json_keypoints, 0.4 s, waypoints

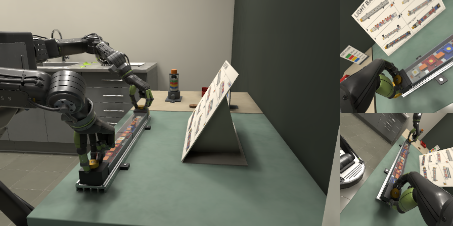R 481 -292 69, -1 0 -100, 5 100 0, 36, tips 15 21 124, 24 72 125, 6 72 125, -10 40 66, -21 39 60. L 477 260 68, 0 -2 -100, -100 6 0, 24, tips 15 -29 123, 24 -68 125, 6 -68 124, -10 -40 63, -21 -40 57. Base. Camera 743 -874 368, -12 95 -28, 99 12 0
{"right": {"points": [481.4, -291.6, 188.9, 479.3, -319.8, 68.9, 482.3, -263.9, 68.8], "thumb": [15.2, 21.1, 123.8], "index": [23.6, 71.8, 124.9], "middle": [6.3, 72.5, 125.2], "ring": [-9.9, 40.3, 65.8], "little": [-21.1, 38.8, 60.0]}, "left": {"points": [476.6, 262.3, 188.0, 455.1, 261.4, 67.9, 499.0, 259.0, 68.1], "thumb": [14.5, -29.1, 123.1], "index": [23.7, -68.1, 125.0], "middle": [6.2, -68.0, 124.2], "ring": [-9.6, -40.3, 62.9], "little": [-21.3, -39.7, 56.6]}, "base": [0.0, 0.0, 0.000]}

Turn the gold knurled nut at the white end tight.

{"right": {"points": [483.2, -291.9, 189.0, 502.1, -312.3, 69.0, 462.2, -273.3, 69.0], "thumb": [15.4, 21.4, 123.8], "index": [23.9, 71.1, 124.7], "ring": [-10.0, 40.2, 65.4], "little": [-20.8, 38.6, 60.0]}, "left": {"points": [476.8, 260.9, 187.9, 461.4, 241.6, 67.9, 496.1, 277.5, 68.0], "thumb": [15.5, -25.0, 124.1], "index": [23.7, -70.1, 125.0], "middle": [6.2, -70.0, 125.2], "ring": [-9.6, -40.4, 62.2], "little": [-21.1, -40.1, 56.2]}, "base": [0.1, 0.0, 0.000]}
